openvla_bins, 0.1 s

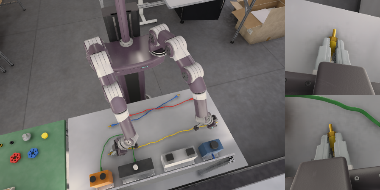R -182 357 1025, -54 56 62, -29 -82 49, 12. L 474 185 1095, 61 27 74, 27 81 -52, 12. Base. Camera 1073, -5 -52 -85

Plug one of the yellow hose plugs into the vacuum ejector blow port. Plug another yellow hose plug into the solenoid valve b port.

128 122 119 128 122 117 1 121 124 119 129 135 139 0 128 128 128
